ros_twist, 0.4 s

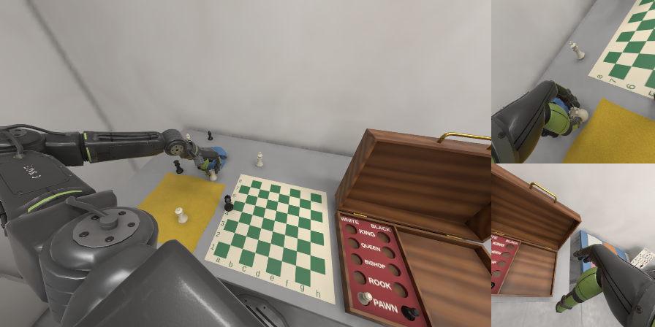R 411 -395 351, 0 0 -100, 100 0 0, 96, tips 15 -12 123, 21 106 124, 4 106 125, -13 107 122, -28 104 102. L 383 448 46, 0 0 -100, -99 12 0, 18, tips 15 -28 124, 24 -60 125, 7 -62 125, -10 -41 60, -22 -41 54. Base. Head 37 43. Camera 86 50 537, 58 44 -68, 60 -80 0

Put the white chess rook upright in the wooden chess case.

right_twist: {linear: {x: 0.001, y: 0.000, z: 0.000}, angular: {x: 0.00, y: 0.00, z: 0.00}}
right_gripper: {position: 0.096}
right_thumb: {thumb_x: 0.000, thumb_y: 0.000, thumb_z: 0.000}
right_index: {index_x: 0.000, index_y: 0.000, index_z: 0.000}
right_middle: {middle_x: 0.000, middle_y: 0.000, middle_z: 0.000}
right_ring: {ring_x: 0.000, ring_y: 0.000, ring_z: 0.000}
right_little: {little_x: 0.000, little_y: 0.000, little_z: 0.000}
left_twist: {linear: {x: 0.000, y: -0.003, z: 0.107}, angular: {x: 0.00, y: 0.00, z: 0.00}}
left_gripper: {position: 0.003}
left_thumb: {thumb_x: 0.000, thumb_y: 0.000, thumb_z: 0.000}
left_index: {index_x: 0.000, index_y: 0.000, index_z: 0.000}
left_middle: {middle_x: 0.000, middle_y: 0.000, middle_z: 0.000}
left_ring: {ring_x: 0.000, ring_y: 0.000, ring_z: 0.000}
left_little: {little_x: 0.000, little_y: 0.000, little_z: 0.000}
cmd_vel: {linear: {x: 0.000, y: 0.000}, angular: {z: 0.000}}
head: {pan: 0.00, tilt: 0.00}
